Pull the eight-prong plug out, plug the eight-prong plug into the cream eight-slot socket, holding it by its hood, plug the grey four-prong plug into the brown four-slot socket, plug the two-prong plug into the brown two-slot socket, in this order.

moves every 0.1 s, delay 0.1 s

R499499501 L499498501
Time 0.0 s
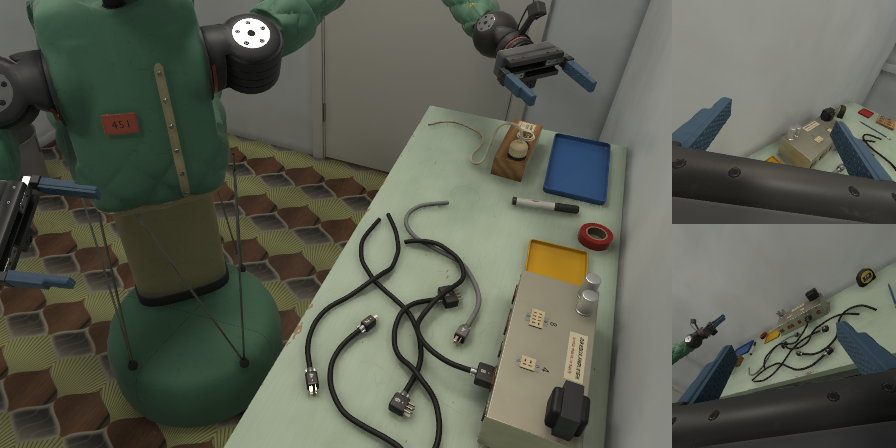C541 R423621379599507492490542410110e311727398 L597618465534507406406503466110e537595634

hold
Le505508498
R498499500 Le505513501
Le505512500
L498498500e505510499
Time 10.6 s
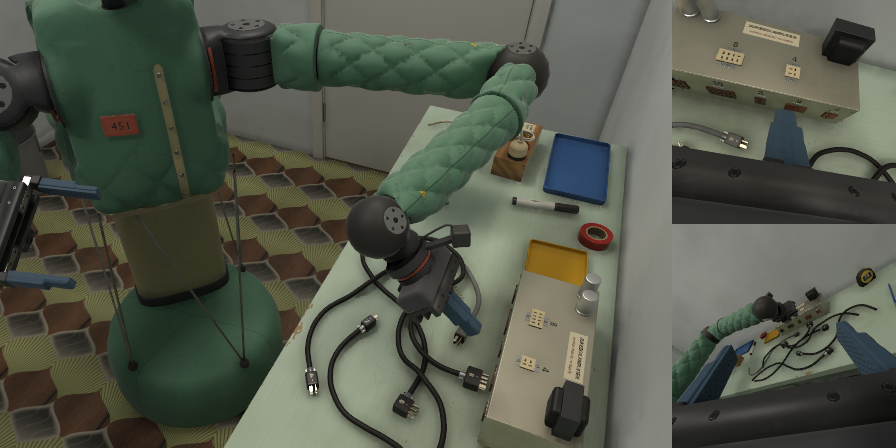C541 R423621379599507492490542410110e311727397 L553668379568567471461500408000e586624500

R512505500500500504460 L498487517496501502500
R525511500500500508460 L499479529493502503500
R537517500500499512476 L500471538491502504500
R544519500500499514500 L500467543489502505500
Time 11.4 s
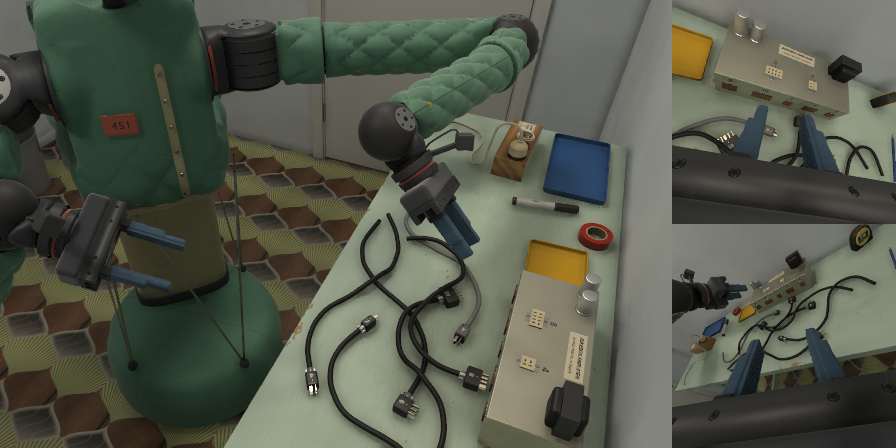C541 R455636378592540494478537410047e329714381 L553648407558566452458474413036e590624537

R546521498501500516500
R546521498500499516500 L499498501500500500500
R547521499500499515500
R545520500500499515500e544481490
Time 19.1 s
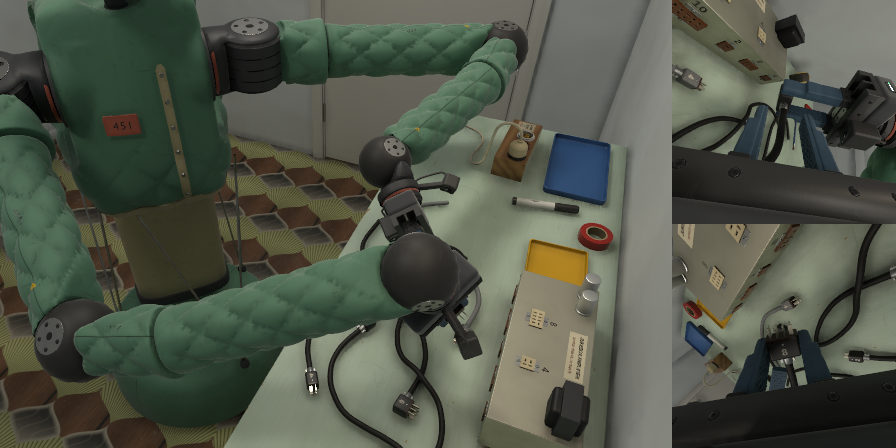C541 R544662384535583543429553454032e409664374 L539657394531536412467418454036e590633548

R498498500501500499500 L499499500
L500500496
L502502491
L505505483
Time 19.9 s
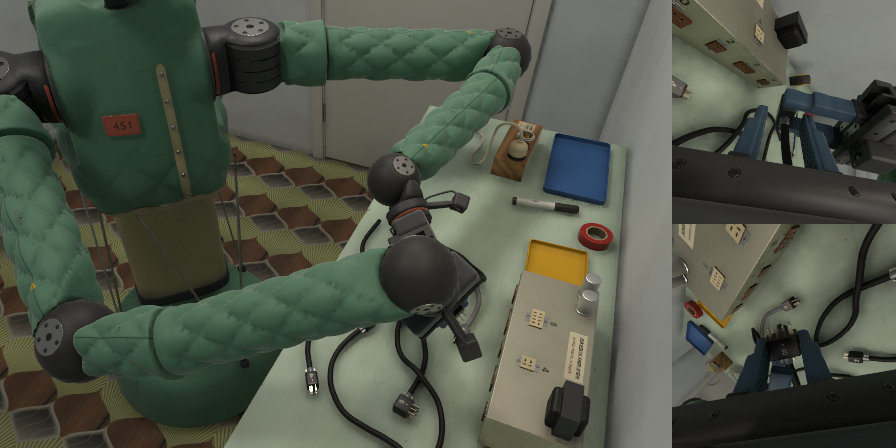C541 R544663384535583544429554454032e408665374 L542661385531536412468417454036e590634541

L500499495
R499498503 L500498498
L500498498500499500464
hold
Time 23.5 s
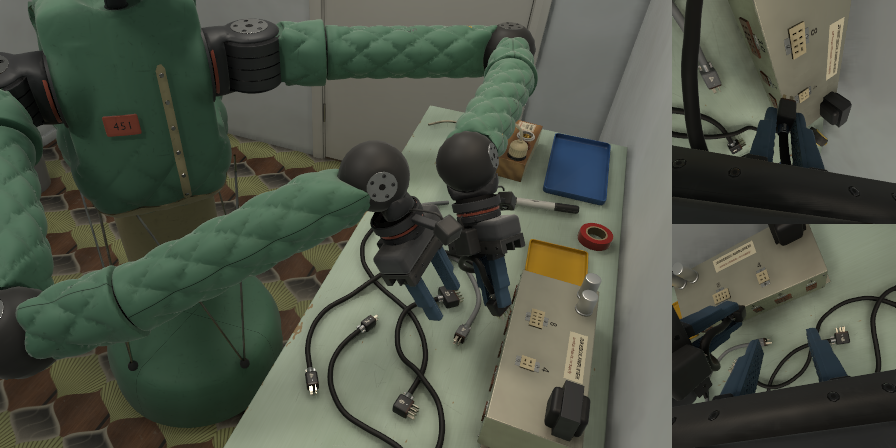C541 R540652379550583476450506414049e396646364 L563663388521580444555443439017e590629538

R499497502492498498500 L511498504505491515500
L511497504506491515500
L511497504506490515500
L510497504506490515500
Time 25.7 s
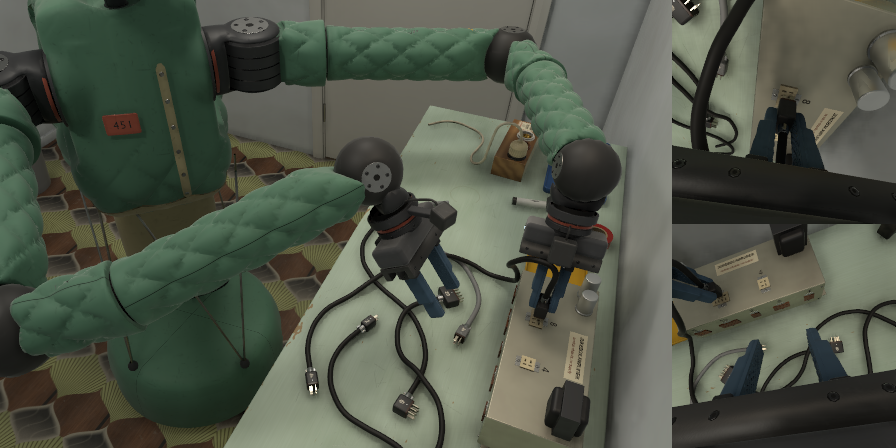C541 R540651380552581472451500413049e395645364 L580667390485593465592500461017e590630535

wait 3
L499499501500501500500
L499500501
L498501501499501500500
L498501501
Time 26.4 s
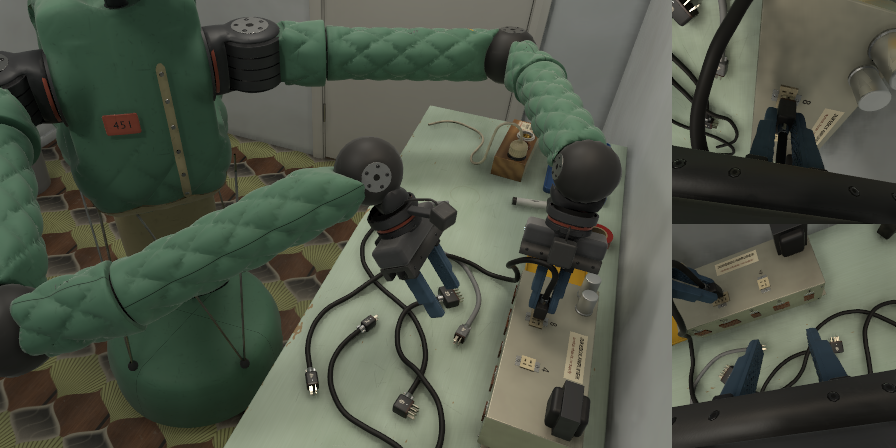C541 R540651380552581472451500413049e395645364 L580668390485593465592500460017e590631535

L499502501
L499503500
L499503500
R499499500 L498503500
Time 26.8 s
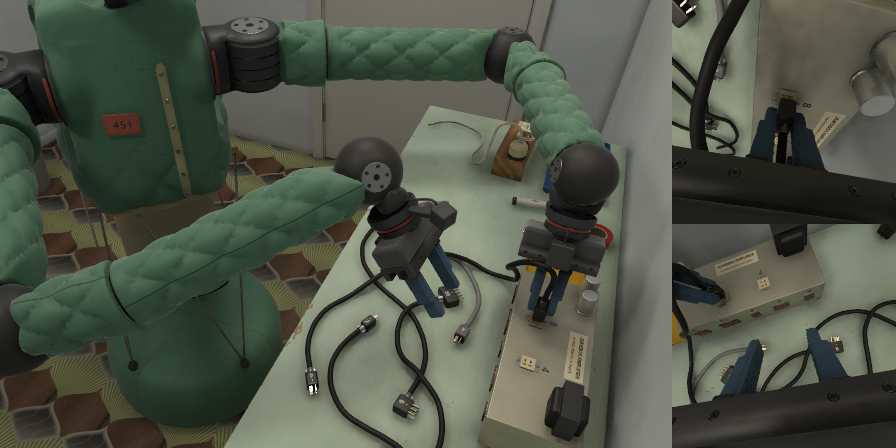C541 R540651380552581471451500413049e395645364 L580669390485592464592500460017e590631536

L498504500
hold
hold
hold
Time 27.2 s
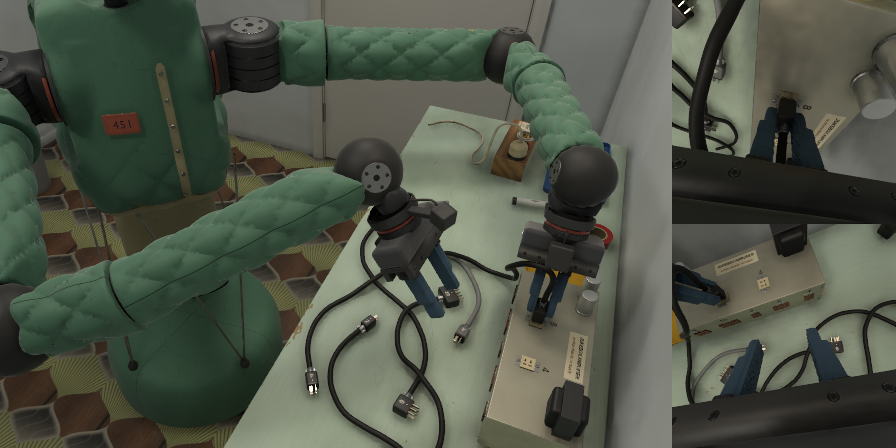C541 R540652379552581472451500413049e395645364 L580670390485592464592500460017e590631536

hold
L499503500
hold
L499505500
L498508500
L498510500
L498511499
L498512499
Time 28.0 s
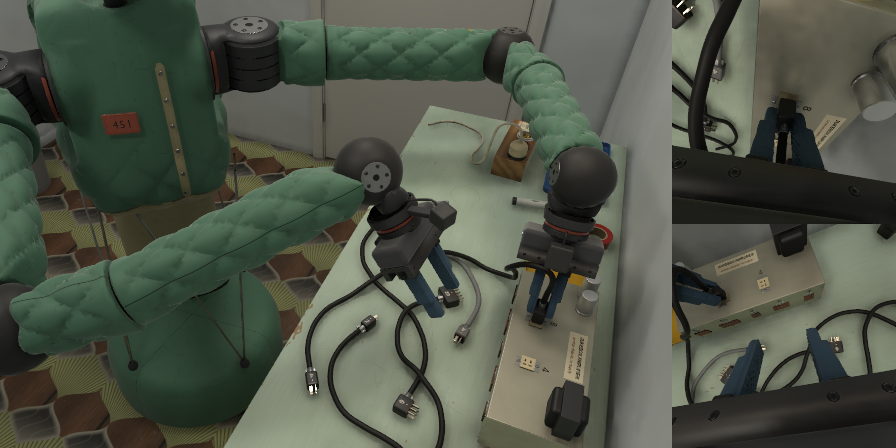C541 R540651380552581471451500413049e395645364 L580671390485592464592499460017e590632536

L498513499
hold
hold
L499507500
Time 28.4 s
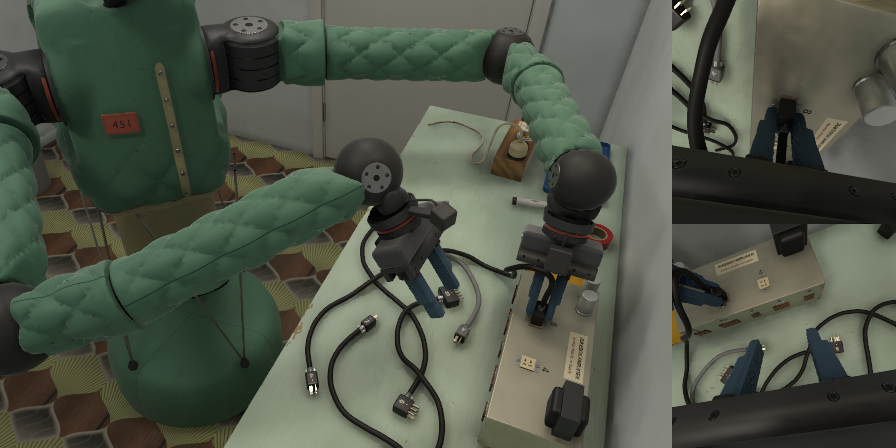C541 R540652379552581472451500413049e395645364 L580672390485592464592500460017e590632536

L499505500
L499502500
L499500500
L499498500
L499496501
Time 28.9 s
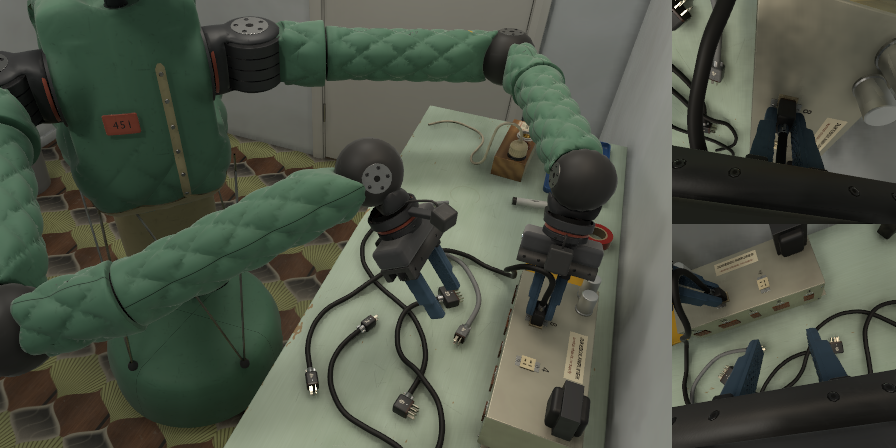C541 R540652379551581472451500413049e395645364 L580672390484592464592500460017e590632536

hold
hold
hold
L499497500501500500517
hold
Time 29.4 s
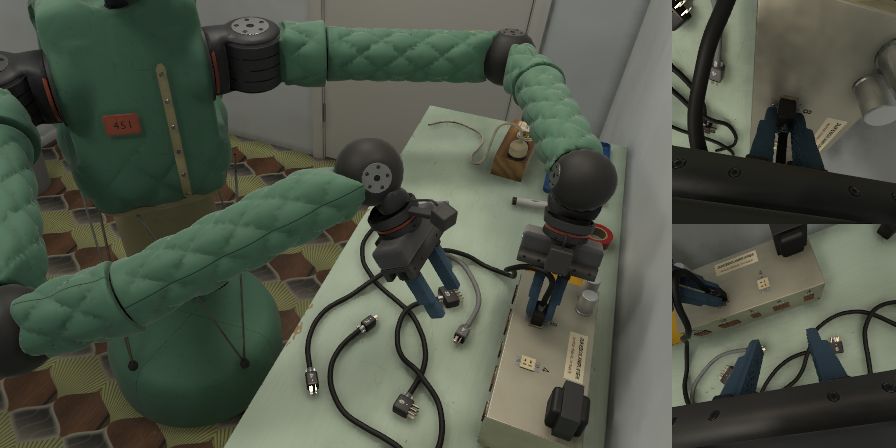C541 R540651379552581472451500413049e395645364 L580672390484592464592500460017e590632536

L499497501
L499495502500500499500
L500492504
L502482509
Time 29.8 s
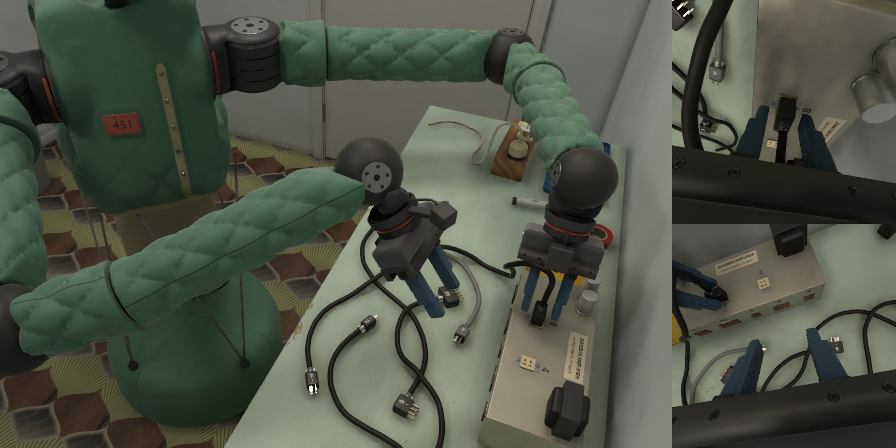C541 R540651379552581472451500413049e395645364 L580671390485592465592500460034e590632536

Re504504502 L503470514e500493504
L504459518e500491506
L505453521e499491508
L506451522
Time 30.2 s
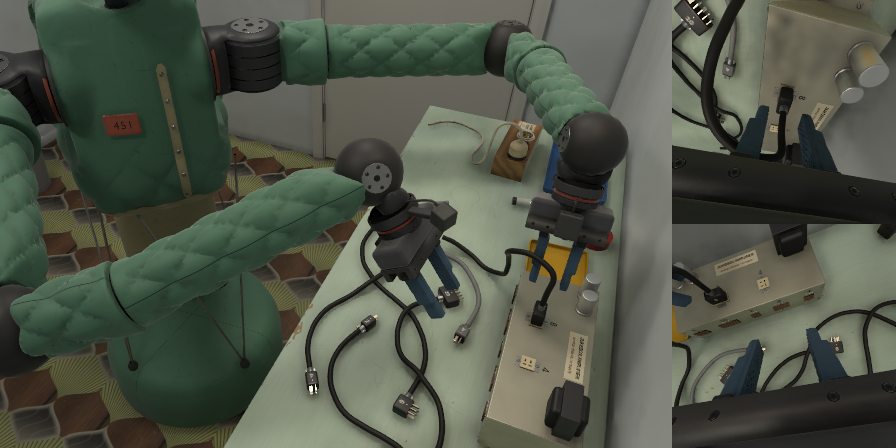C541 R540651379552581471451500413049e395645364 L583655398485592465592499460034e590627542

L506453520
L505461517
L504470514
L501483508
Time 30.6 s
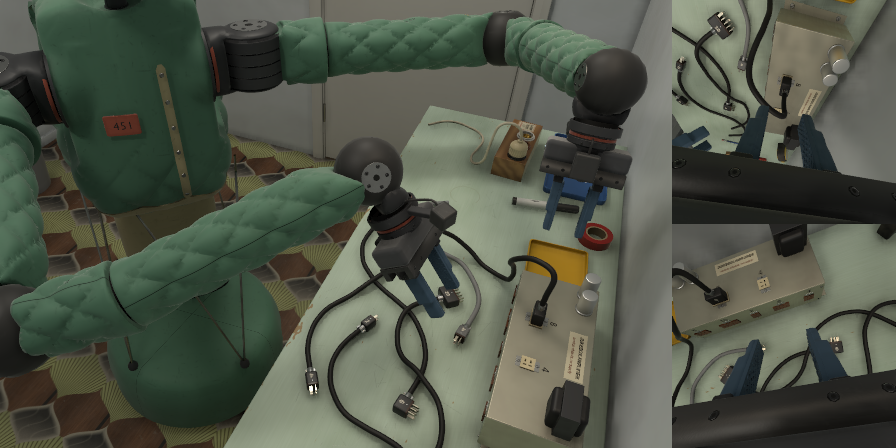C541 R540652379552581472451500413049e395645364 L585638405485592465592500460034e590625545

L499493503
hold
hold
R495498496 L493499498501501500503
R490498490500502500500 L487500496502502499500
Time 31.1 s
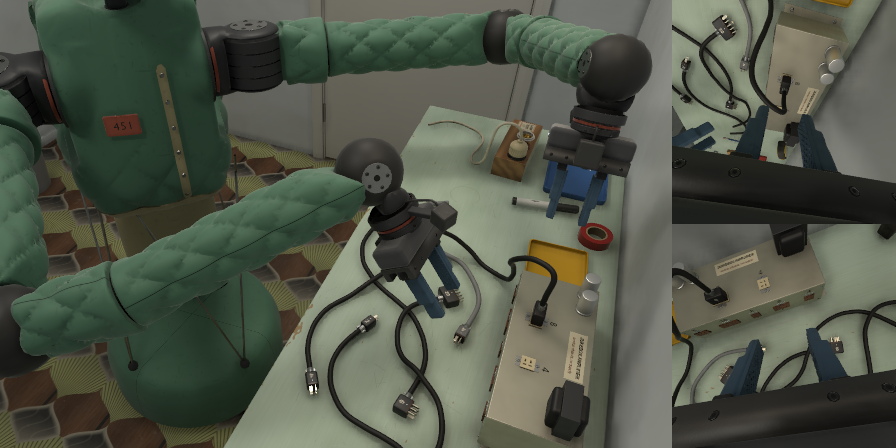C541 R540652379552581472451500413049e395645364 L585637406485592465592500460034e590625545

R482498480500504500500 L477503493503504498500
R476498472500504500500 L470509491504505498500
R471498466500505500500 L465518490505505497500e501500478
R468499462500506500500 L466527490505505497500e501502481
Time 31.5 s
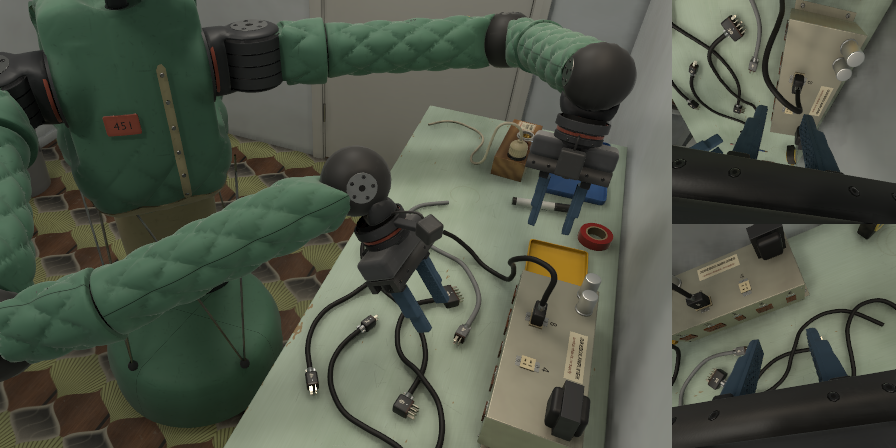C541 R532651369550581469447500415049e385646360 L575641402485594471589500454037e590624538

R468499461499507500500 L471533492504505498500e501506483
R468498462499506500500 L475539493504505498500e501510484
R469498463500506500500 L478541494503504498500e500508484
R468499462500506500500 L480543495503503499500
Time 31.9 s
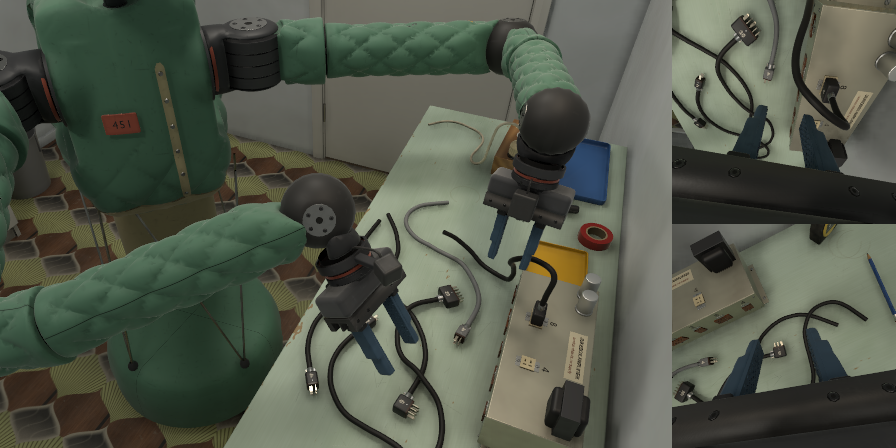C541 R520652354547581464440500420049e375646357 L565654399487596477586500449037e590626534

R468498461500506500500 L481542495502503499500
R469497463500506500500 L483541495502503499500
R473498469500506500500 L485536496502502499500
R480498477500504500500 L488526498501501499500
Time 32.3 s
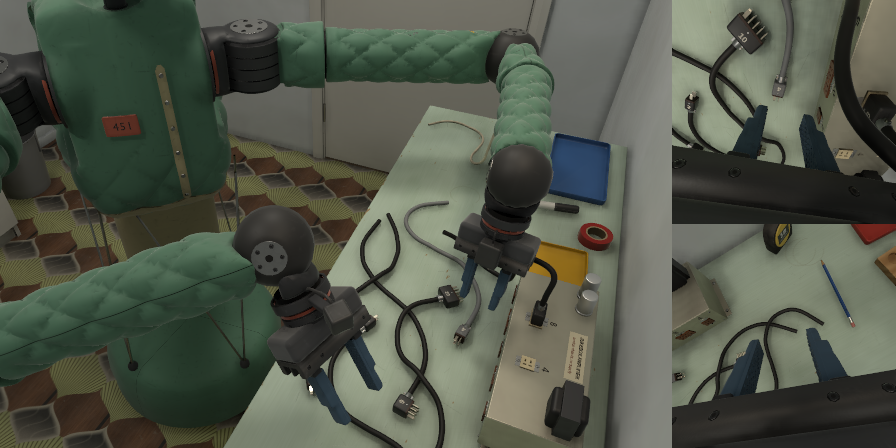C541 R507652338544581460433500426049e363647355 L557673396488597482583500445037e590630530

R489498488500502500500 L494513500
R495498496
hold
hold
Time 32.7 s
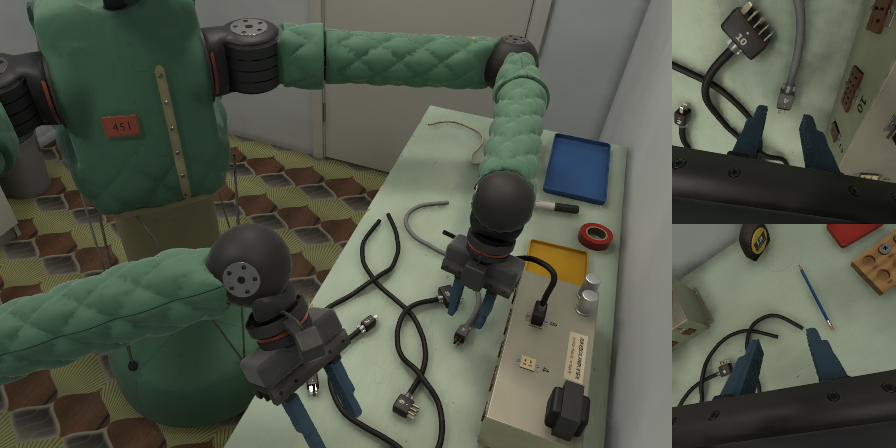C541 R502652331542581459430500428049e358647354 L554681396488598483583500444037e590632528

L499502501500501500500
L500506501
L500510502
L500514502
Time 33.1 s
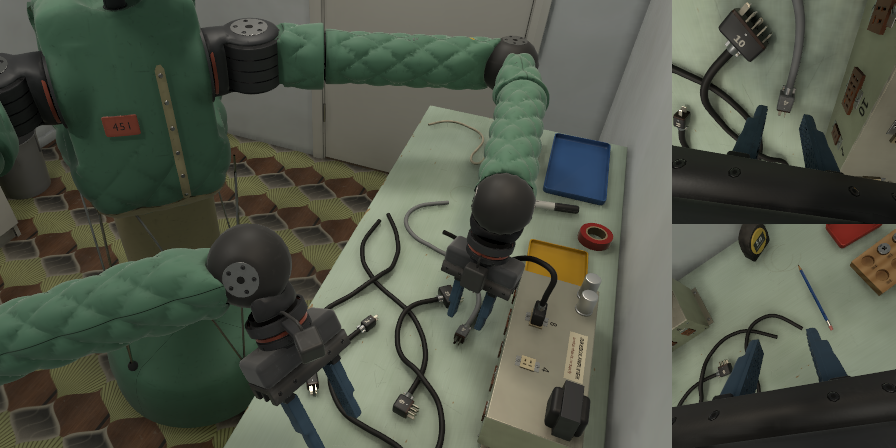C541 R501652331542581459430500429049e358647354 L554683396488598483582500443037e590633528

L499515501500501500500
L498514500e500502493
L498510499
L498506499
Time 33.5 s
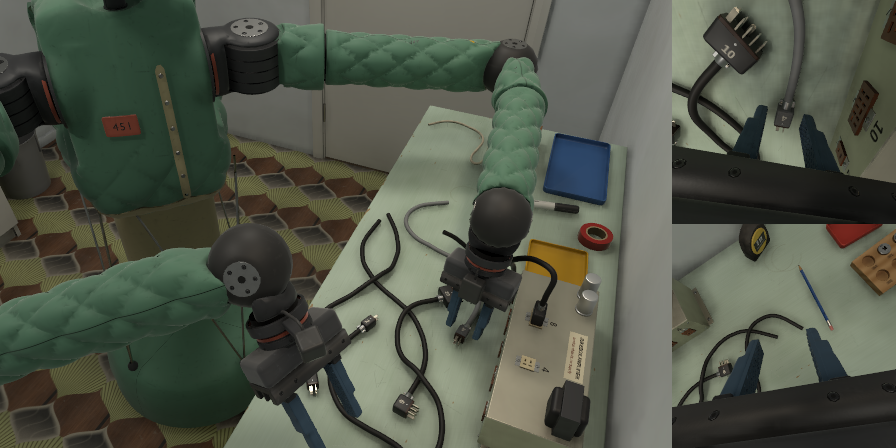C541 R502652331542581459430500428049e359647354 L554690396488598483582500443037e590634528

L498502499
L498500500
hold
L499499501500500500463
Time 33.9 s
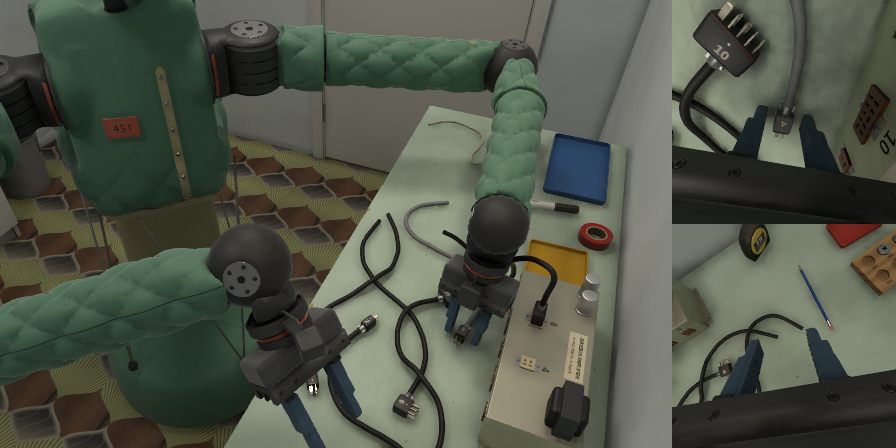C541 R502652331542581459430500428049e359647354 L554692395488598483582500443037e590635528

hold
hold
hold
hold
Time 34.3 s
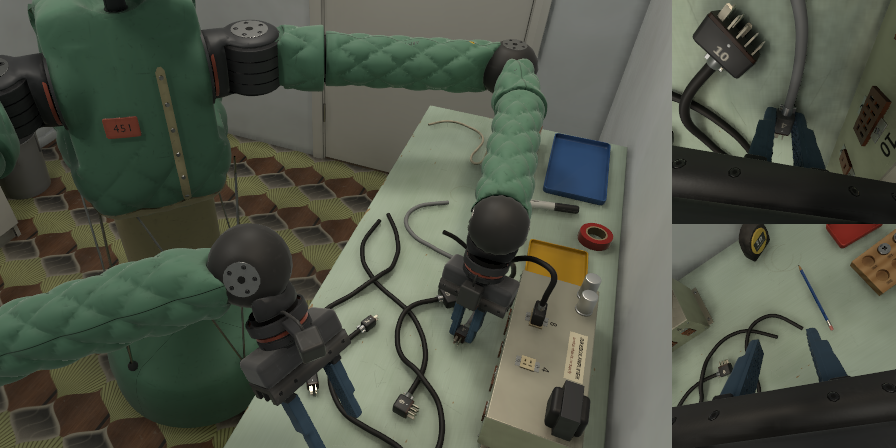C541 R502652331542581459430500429049e359647354 L554692396488598483582500443018e590635528

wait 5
L496492498
L492484496
L486472492
L482463489
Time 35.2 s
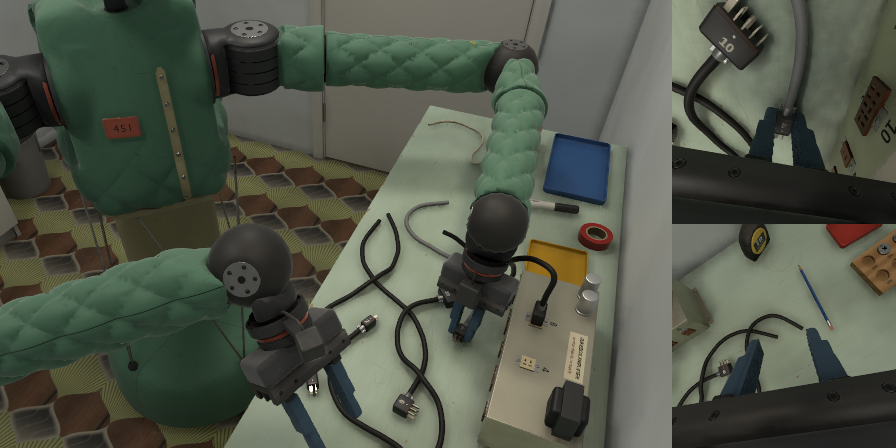C541 R502652331542581459430500429049e359647354 L553689394487598483582500443018e590634527

L481462487500497499500
L483468486500494500500
L488479487500490500500e497492477
L494490488500486500500
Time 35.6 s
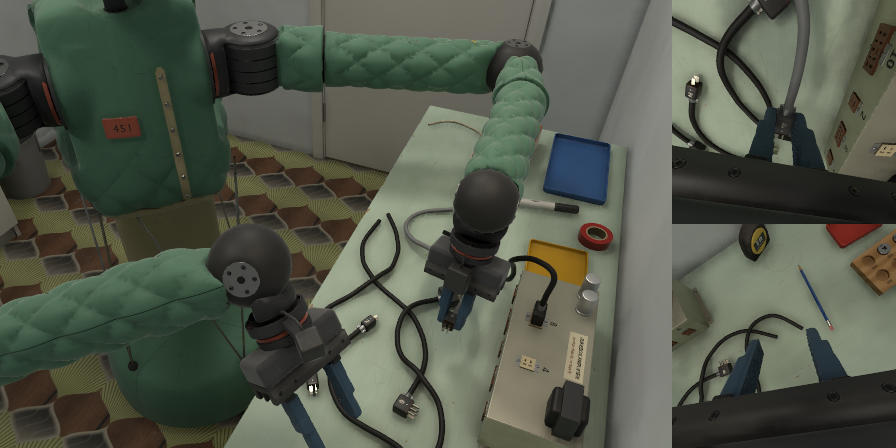C541 R502652331542581459430500428049e359647354 L545674388489598482585500448018e590629517

L498497490500483500500
L498501490500482500500
L498502490500481499500
L498501490500481499500
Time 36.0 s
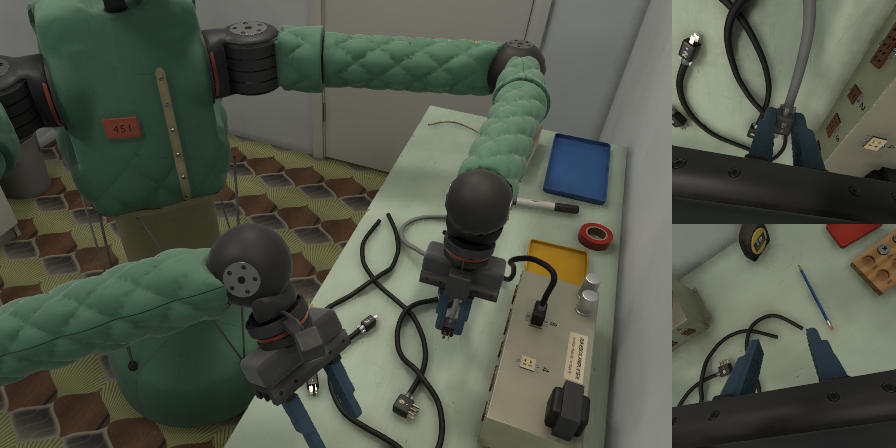C541 R502652331542581459430500429049e359647354 L544673384493598480595500468018e589629514

L499501490500482500500
L499501490500482500500
L499501491500481500500e497499484
L499501491499481500500
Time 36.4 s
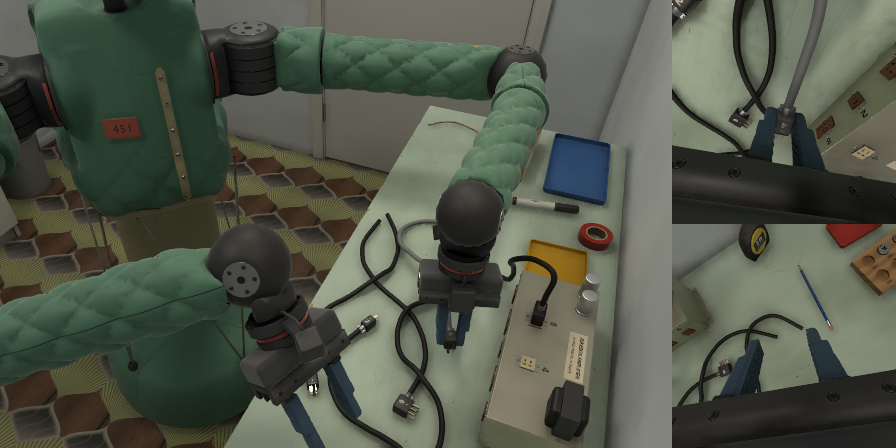C541 R502652331542581459430500429049e359647354 L544675379499598480600500496018e588629509

L499500490499482499500
L498501490500482499500
L498501491500481500500
L499501491500481500500
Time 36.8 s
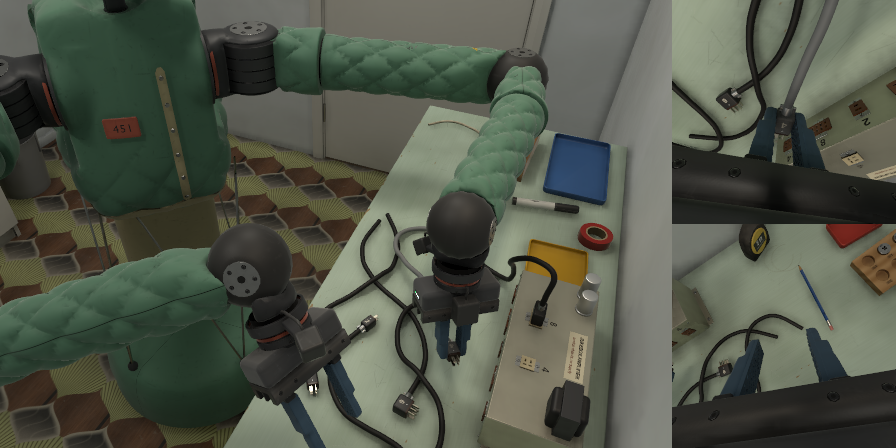C541 R502652331542581459430500429049e359647354 L544676374506598480596500527018e587628502

L499501490500481500500
L499501490500481500500e495498481
L498501491500482499500e494498479
L498500491500481499500
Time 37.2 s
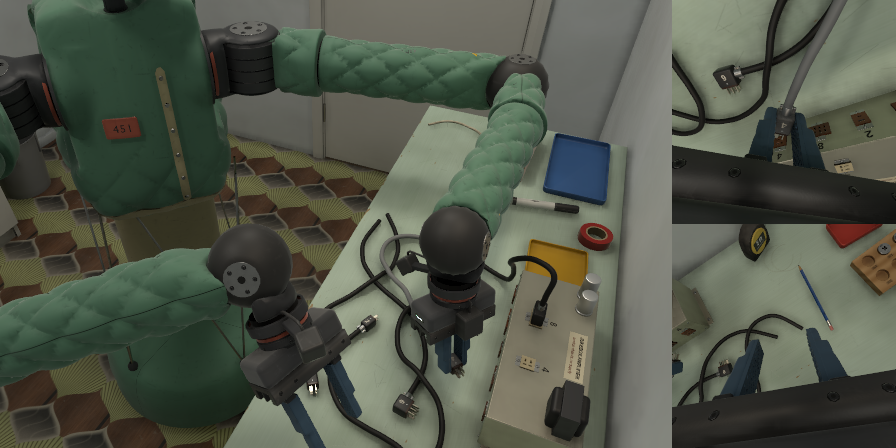C541 R502652331542581459430500429049e359647354 L544678370510598482587500550018e586628497

L498501491500481500500
L498501491499482500500
L499501491499481500500
L499501491500481500500
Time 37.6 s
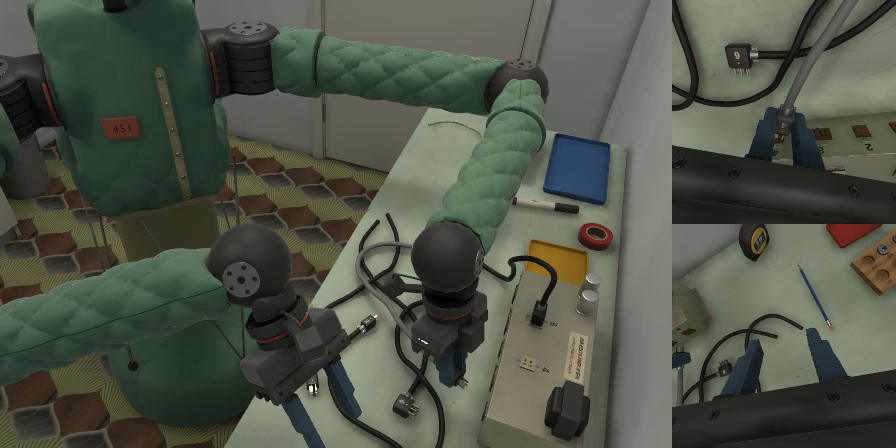C541 R502652331542581459430500429049e359647354 L544679366516598486567500575018e583628489

L498501491500482500500
L499503491500483500500e492501479
L501506493500487499500
L504508494500491499500
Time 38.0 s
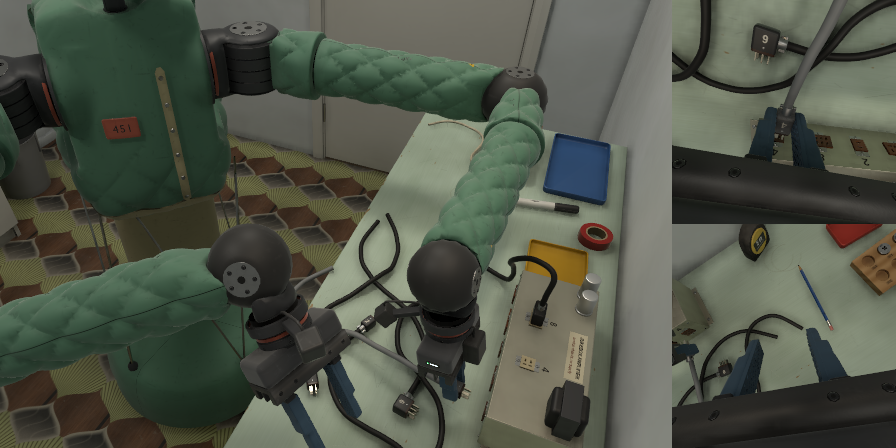C541 R502652331542581459430500428049e359647354 L544681361519598491545500589018e581628483

L505508496
L505508497
L503505499
hold
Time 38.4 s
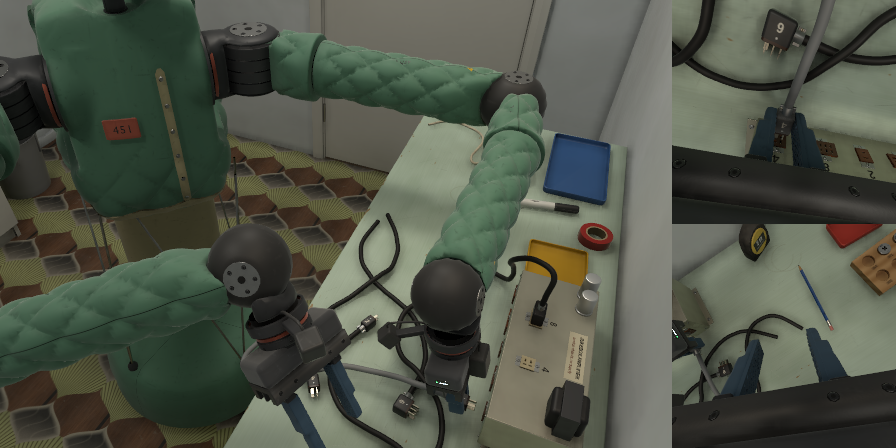C541 R502652331542581459430500429049e359647354 L547685360520598492540499592018e581630482

hold
L499497501500499500500
hold
L499498500
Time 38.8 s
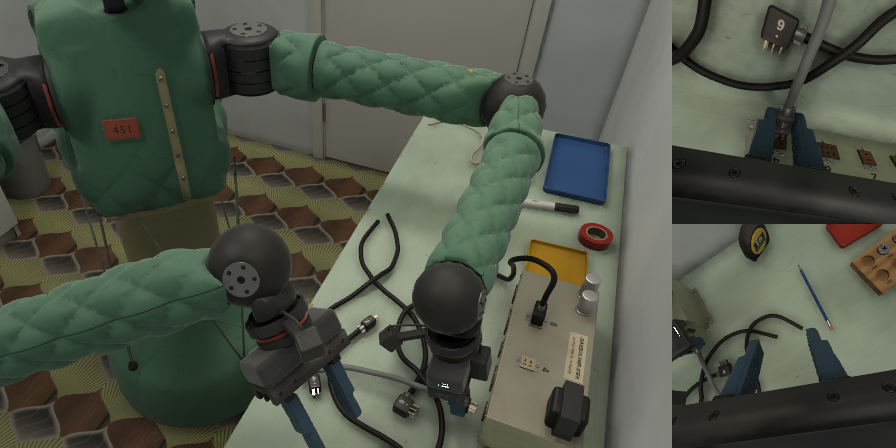C541 R501652331542581459430500429049e359647354 L547685360520598492539499592018e581630483

hold
hold
hold
hold
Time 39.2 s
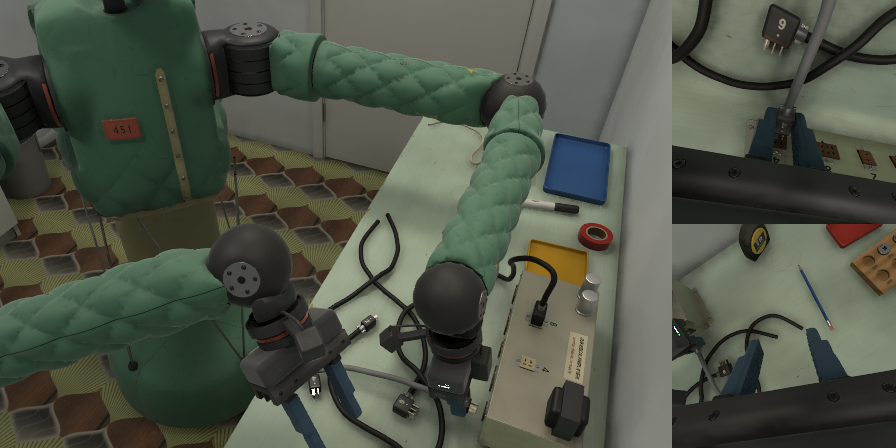C541 R502652331542581459430500428049e359647354 L547685359520598492539500592018e581630482

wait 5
L500498501
L501498500
L502498499500500501500
L503498499
L504498499
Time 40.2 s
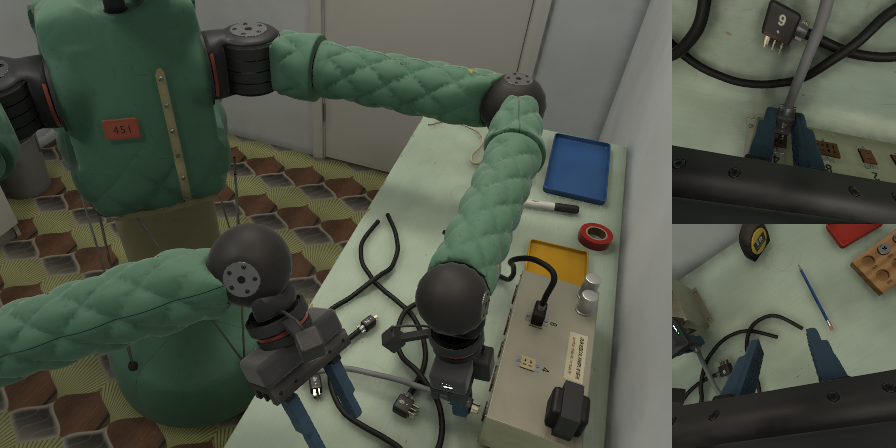C541 R502652331542581459430500428049e359647354 L548685359519598492539500592018e581630483

L504498498
L503498498
L502498499
L502498499
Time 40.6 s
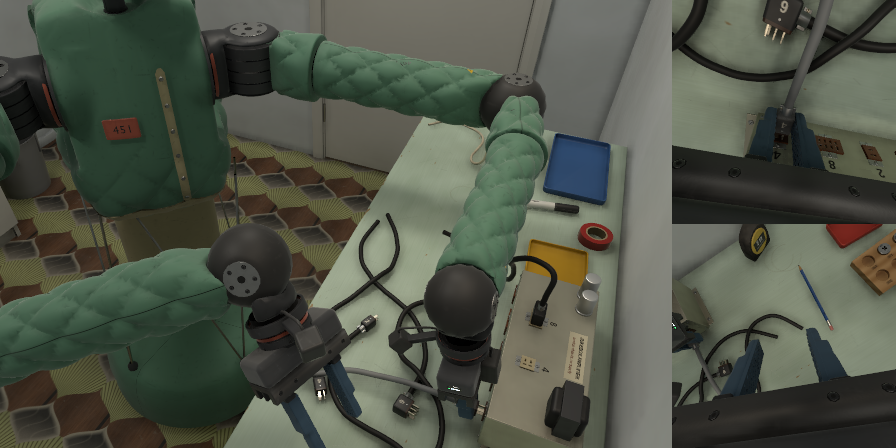C541 R502651331542581459430500429049e359647354 L550685358519598492539500592018e581630482

hold
hold
hold
hold
L501499499
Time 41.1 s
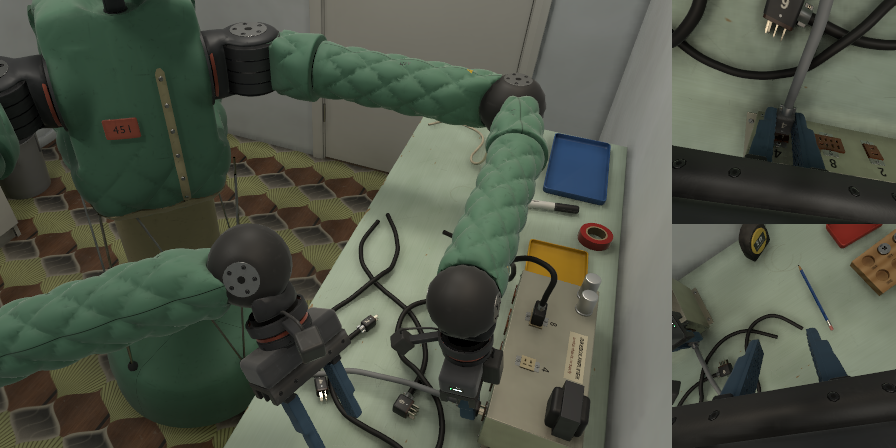C541 R502652331542581459430500429049e359647354 L550685358519598492539500592018e581630482

L503499498
L505500498
L506500497
L506500497
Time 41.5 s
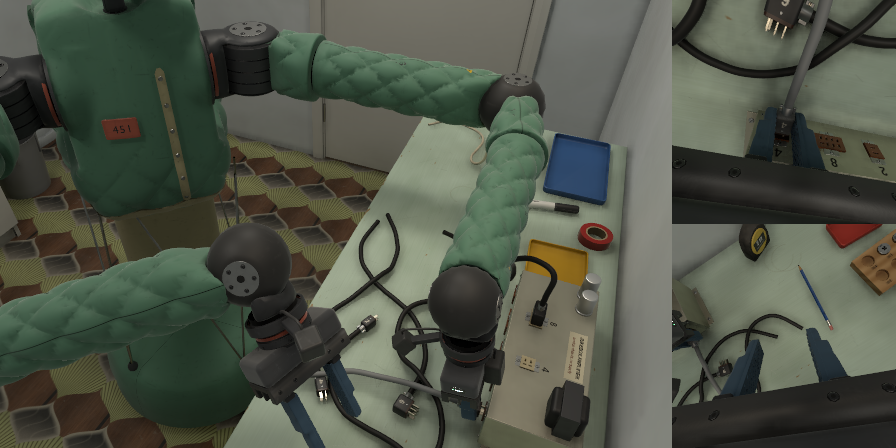C541 R501651331542581459430500429049e359647354 L551685358518598493539500592018e581631482

L505500497
R499499501
L502500499
L501499500
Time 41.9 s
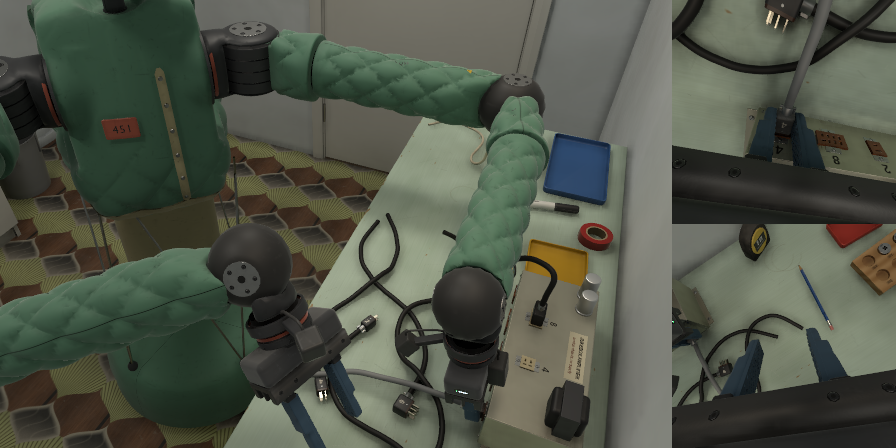C541 R501652331542581459430500428049e359647354 L551685358519598493539500592018e581631482

L499499500
L498499501
L497499501
hold
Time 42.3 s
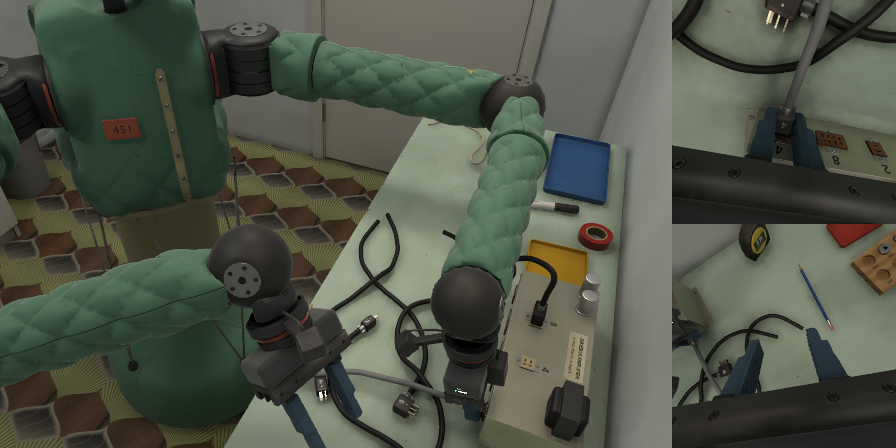C541 R502652331542581459430500428049e359647354 L551685358519598492539500592018e581631482

hold
L498498501
L498498501500501500516
hold
L499498500
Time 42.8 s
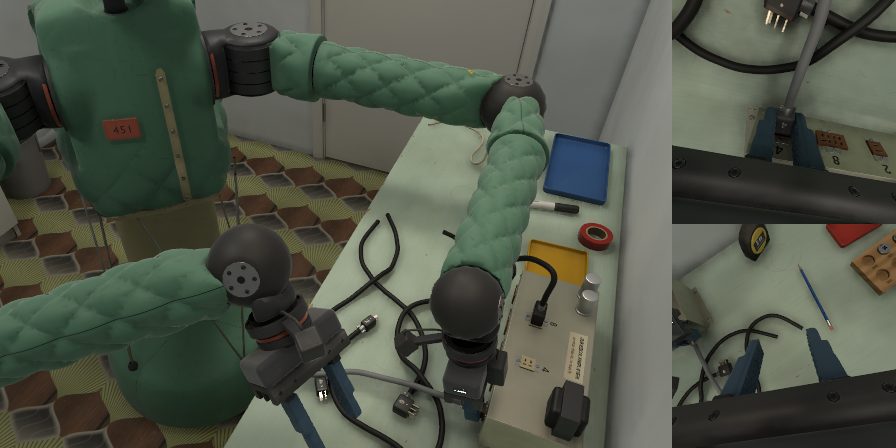C541 R501652331542581459430500429049e359647354 L551685358519598492540500592018e581631483

hold
hold
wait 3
R500500504500498500482 L498494501e498498495
R501502508500495500500 L496487502
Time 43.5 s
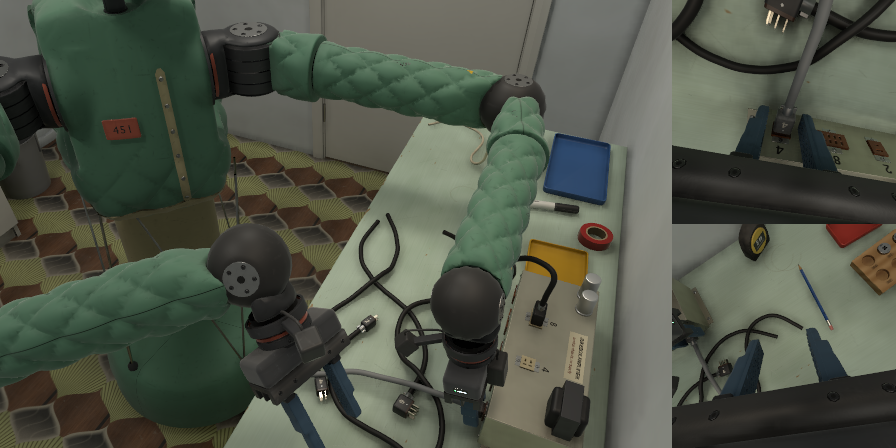C541 R501652331542581459430500429049e359647354 L551685357519598492540500592034e581631482

R501504515500490500500 L494476503
R502509522500486500500 L494470505
R503510526500483500500 L496465511500501499500
R504511527500482500500 L499466519499503498500e503489509
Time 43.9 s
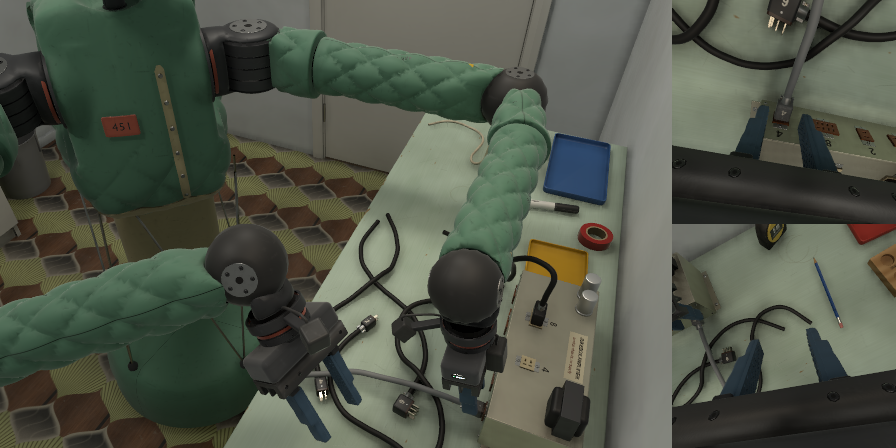C541 R503654337547581465440500420049e357649354 L550677359519598492540500592034e581627483

R504510528500481500500 L505471530499506496500e507489521
R504510529500481500500 L510476539499508494500
R503510529500482500500 L512479543499509493500
R503511528500481500500 L513480545500510493500
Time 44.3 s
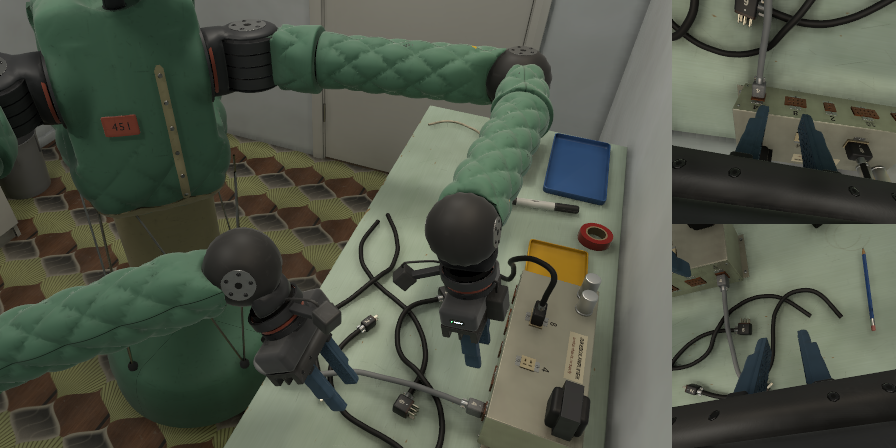C541 R505660349555581479465499406031e355654355 L552665371524596488547499588034e585622495

R503512528501481501500 L513480546500510493500
R503511528501481501500 L513480546500510494500
R503510528500481500500 L513480545499510494500e506499546
R502511528500481500500 L513480545499510493500e504497547
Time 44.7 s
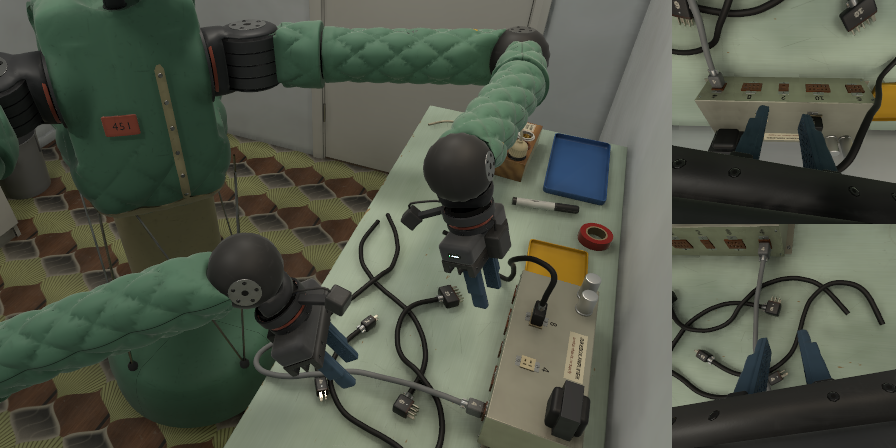C541 R507666362557582497496499400031e355659356 L559656392532593482561494579034e590621521

R502511528500482500500 L512480546500509493500e502500545
R502511527500482500500 L512480545500509493500
R502511528500481501500 L513480545499510493500
R502511528500481501500 L512481543499509494500
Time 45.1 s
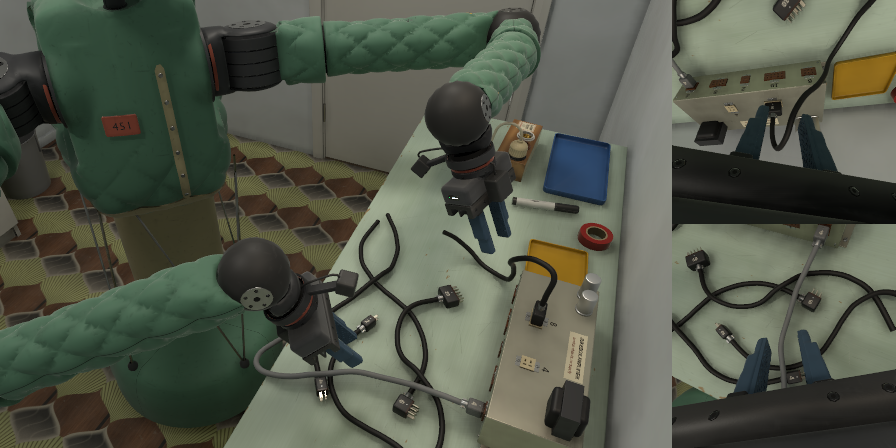C541 R508670373557582511520499402031e357663357 L564649410538589476570489570034e590621538

R501511528501482500500 L510483536500507495500
R501511527501482500500 L507487528500506496500
R501511526500482500500 L503492515500504497500
R501510527500482500500 L500496505500501499500
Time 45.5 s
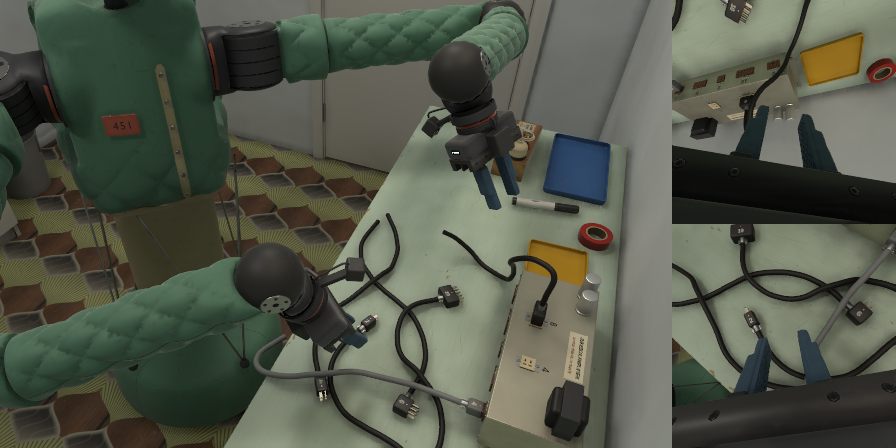C541 R509676385551582526547499412031e361667359 L569642426542586470577484562034e588624557

R500509523500484501500
R500507518500488501500
R499502510500494500500
R499499504
